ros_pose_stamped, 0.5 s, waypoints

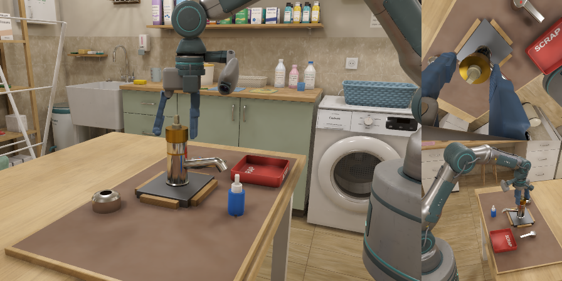R 527 353 158, 0 0 -100, -77 -64 0, 66. Camera 49 972 354, 54 -80 -26, -83 -56 1
pose: {position: {x: 0.5267, y: 0.3528, z: 0.1583}, orientation: {x: -0.904, y: 0.427, z: -0.001, w: 0.000}}
gripper: {position: 0.0658}

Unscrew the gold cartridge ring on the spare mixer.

pose: {position: {x: 0.5220, y: 0.3818, z: 0.1589}, orientation: {x: -0.578, y: 0.816, z: 0.000, w: 0.001}}
